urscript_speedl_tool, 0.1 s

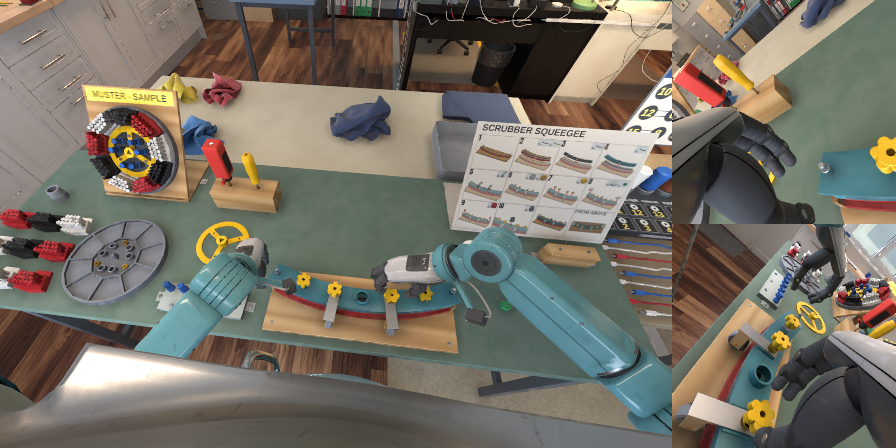R 125 559 223, -3 100 1, -95 -3 30, 38, tips 15 20 124, 24 73 125, 7 74 125. L -163 560 265, 0 100 2, 20 2 -98, 39, tips 15 -20 125, 24 -74 125, 6 -73 125. Base. Camera 682, 0 82 58, 100 0 0

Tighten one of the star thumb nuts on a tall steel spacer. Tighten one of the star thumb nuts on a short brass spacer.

speedl(in_tool([0.001, 0.003, 0.004, 0.01, 0.01, -1.37]), a=5) # right
rq_move(154) # right
set_thumb([0.000, 0.000, 0.000]) # right
set_index([0.000, 0.000, 0.000]) # right
set_middle([0.000, 0.000, 0.000]) # right
speedl(in_tool([0.145, 0.054, 0.007, -0.04, -0.08, -0.89]), a=5) # left
rq_move(153) # left
set_thumb([0.000, 0.000, 0.000]) # left
set_index([0.000, 0.000, 0.000]) # left
set_middle([0.000, 0.000, 0.000]) # left
set_base([0.000, 0.000, 0.00])
